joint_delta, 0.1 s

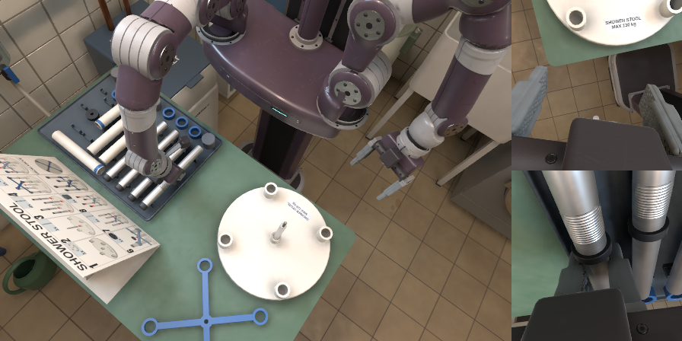R joints -13 60 15 92 8 33 5, 369 -101 36, -34 0 -94, 0 -100 0, 24. L joints 92 -9 37 137 43 32 -154, 139 342 239, 37 -15 -92, -37 -93 0, 94. Torso joints 823. Base. Camera 618 258 968, -39 -18 -90, -60 79 10

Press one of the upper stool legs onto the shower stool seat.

R489454501534473494515476 B500500500
